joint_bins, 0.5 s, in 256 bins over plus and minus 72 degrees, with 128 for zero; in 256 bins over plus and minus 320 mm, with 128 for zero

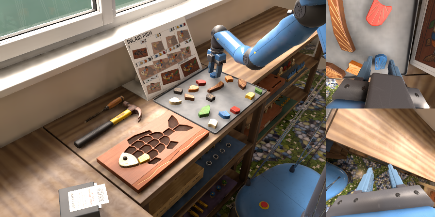R joints 12 -3 140 0 -108 120, 442 -292 200, 47 -10 -88, 64 -65 42, 42. L joints -16 34 59 0 -93 104, 610 61 27, 0 0 -100, 100 -4 0, 47. Torso joints 609. Base. Camera -441 1143 876, 66 -47 -59, -58 -82 1

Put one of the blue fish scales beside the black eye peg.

128 128 128 128 128 128 113 128 128 128 128 128 128 19 128 128 128 128
